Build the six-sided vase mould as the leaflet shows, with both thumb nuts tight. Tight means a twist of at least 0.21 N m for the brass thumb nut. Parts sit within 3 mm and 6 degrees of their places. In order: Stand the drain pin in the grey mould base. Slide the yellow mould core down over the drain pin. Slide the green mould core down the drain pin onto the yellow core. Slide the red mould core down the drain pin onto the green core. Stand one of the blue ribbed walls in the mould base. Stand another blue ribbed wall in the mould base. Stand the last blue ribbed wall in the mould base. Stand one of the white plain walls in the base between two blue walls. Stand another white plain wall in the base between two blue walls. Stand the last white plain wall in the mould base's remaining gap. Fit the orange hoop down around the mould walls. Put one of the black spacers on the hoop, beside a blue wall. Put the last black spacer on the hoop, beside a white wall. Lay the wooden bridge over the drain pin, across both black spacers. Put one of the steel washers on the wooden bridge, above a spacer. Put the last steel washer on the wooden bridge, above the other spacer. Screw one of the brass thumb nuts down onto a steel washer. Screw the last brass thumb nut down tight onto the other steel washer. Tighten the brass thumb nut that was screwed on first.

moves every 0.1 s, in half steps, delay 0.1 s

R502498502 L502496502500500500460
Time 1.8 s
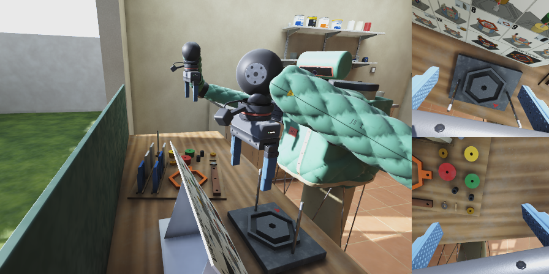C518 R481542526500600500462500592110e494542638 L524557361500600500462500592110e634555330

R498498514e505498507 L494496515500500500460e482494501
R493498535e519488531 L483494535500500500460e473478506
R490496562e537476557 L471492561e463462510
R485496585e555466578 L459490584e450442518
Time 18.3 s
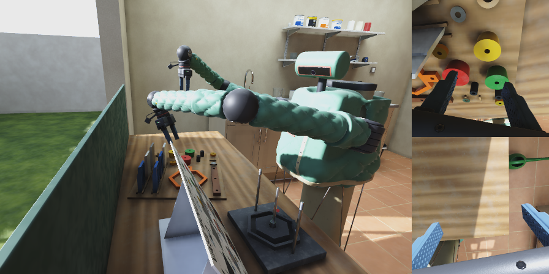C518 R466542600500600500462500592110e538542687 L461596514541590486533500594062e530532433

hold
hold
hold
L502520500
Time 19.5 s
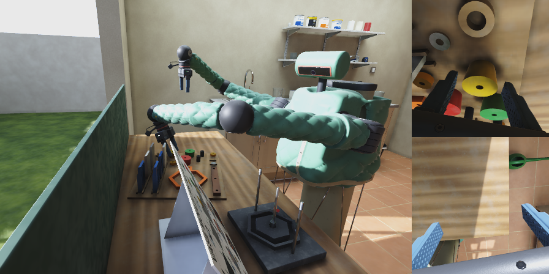C518 R467542600500600500462500592110e538543687 L461611515540591486533500594062e528540434

L502496498500500500460
L502496498500500500460
L504496499500500500460
L504496499500500500460
L502496500500500502490
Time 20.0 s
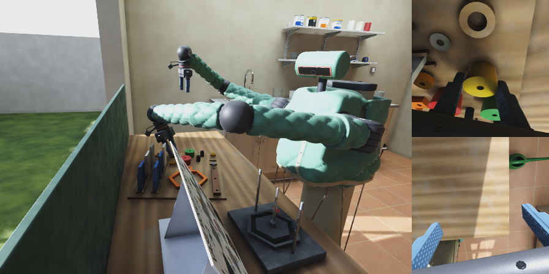C518 R467542600500600500462500592110e538543687 L461611515540590486533500594043e528540434

L502496500500500502490
L504486497500500500490
L504470497
L502458500
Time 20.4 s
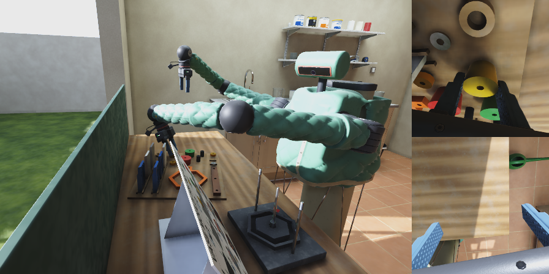C518 R467542600500600500462500592110e538543687 L461608514540591486533500594043e529539433

L502458500
L504468499e497494519
Le495496521
hold
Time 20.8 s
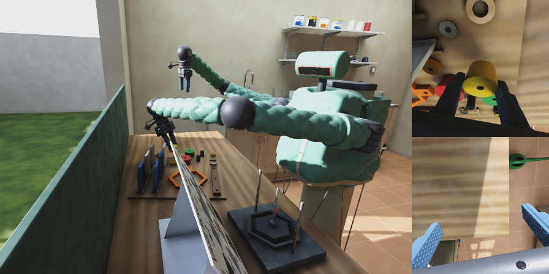C518 R467542600500600500462500592110e538542687 L461602515540591486533500594043e529535434

hold
hold
L508478489500498500500
L517458477500496500500
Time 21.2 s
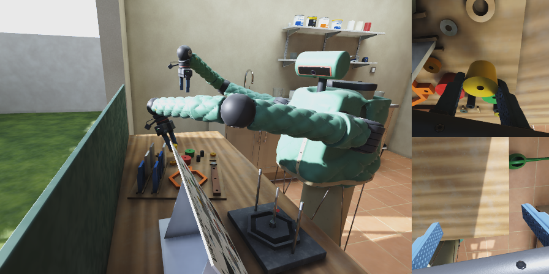C518 R467542600500600500462500592110e538542687 L461602514540590486533500594043e530534433

L523442468500494500500
L526434461500492500500
L521446468
L519466477500496500500e507488491
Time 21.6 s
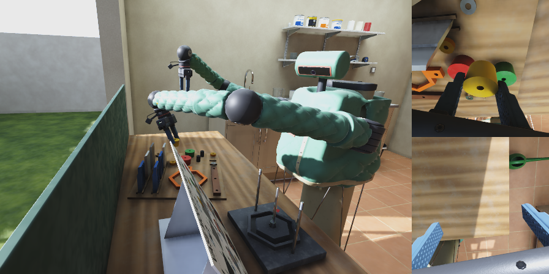C518 R467542600500600500462500592110e538542687 L465589507540591488529500596043e534528424

L518472475500496500500e506490489
L525472464500496500500e512492474
L538478443500494500500e520496450
L551480423500490500500e531494430
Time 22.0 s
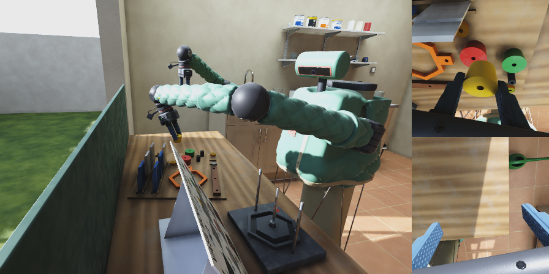C518 R466542600500600500462500592110e538543687 L470584500541591489526500597043e539524414

L557482414502490498500e538494423
L557484412502490498500e542498422
L557484412500490500500e545498424
L559484412500490500500e549500423
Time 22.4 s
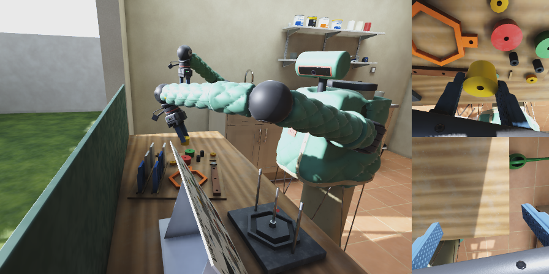C518 R467542600500600500462500592110e538543687 L483581479541591493517500598043e550521394

L559484412500492498500e553500427
L557484412500492498500e554502433
L557484410500490500500e558502432
L559484410500490500500e562500433
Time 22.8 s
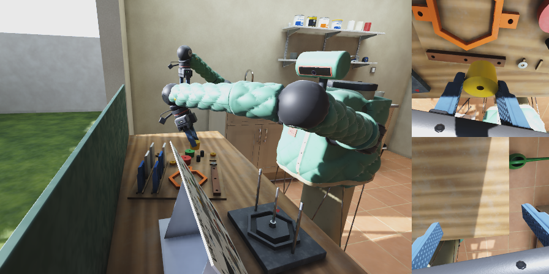C518 R467542600500600500462500592110e538543687 L493578462542591495512500599043e565519375

L557486412500490498500
L557484412500490498500
L557484412500492500500e568506443
L557484414500492500500e569504449
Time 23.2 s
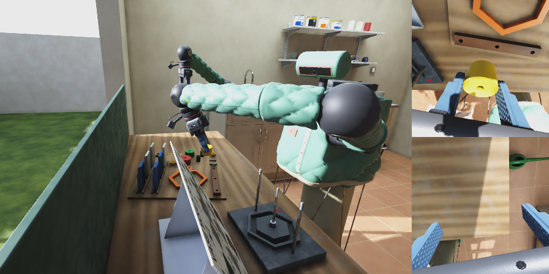C518 R467542600500600500462500592110e539543687 L507575440542591499503499600043e582519360

L559484412498490500500e573508448
L559486412498490500500e574504454
L557484412500490498500e578480465
L555484412500492498500e578482469
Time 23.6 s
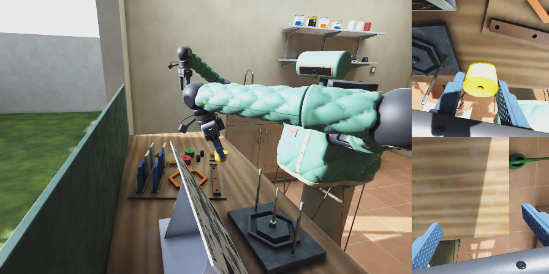C518 R467542600500600500462500592110e539543687 L518573423542591501497500600043e601518349

L557482410500492500500e580500465
L559486412500490500500e575518464
L559486410500490500500e578514467
L557486412500490500500e576494480
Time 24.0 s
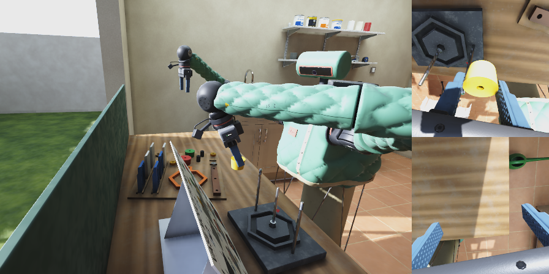C518 R467542600500600500462500592110e539543687 L530570404542591505489500599043e621519340

L556484416500492500500e574492484
L551484423498492500500e562506484
L539490441498494498500e541514487
L528494457500496498500e523512492
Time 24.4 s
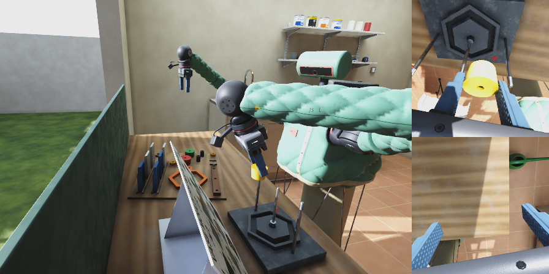C518 R467542600500600500462500592110e539543687 L541567386541591507483500598043e637519336

L513496480
hold
L502496500
hold
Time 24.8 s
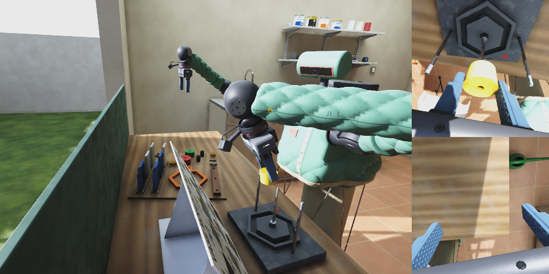C518 R467542600500600500462500592110e539543687 L543567382542590508482500598043e640520336

L506498499
L516502501
L527506504
L531508505
